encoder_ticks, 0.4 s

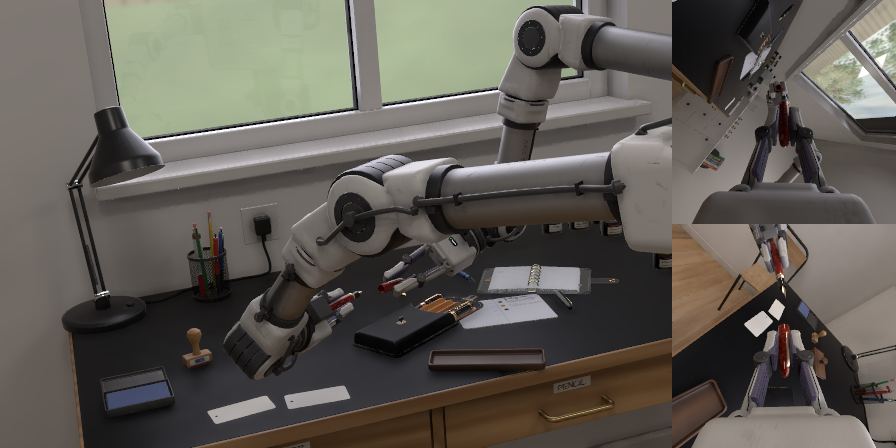R joints 105 25 92 98 -64 -34, 634 -252 156, 57 76 -30, 70 -26 67, 14. L joints 87 -12 46 94 -77 168, 660 -98 173, -1 -99 -11, 60 -10 79, 13. Torso joints 705. Camera -8 1068 691, 47 -84 -28, -88 -47 -9
3240,2334,3094,3163,1318,1663,14,3037,1911,2569,3116,1170,3961,13,705

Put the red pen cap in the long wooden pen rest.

3272,2390,3219,3253,1389,1683,0,3037,1911,2569,3116,1171,3961,0,705
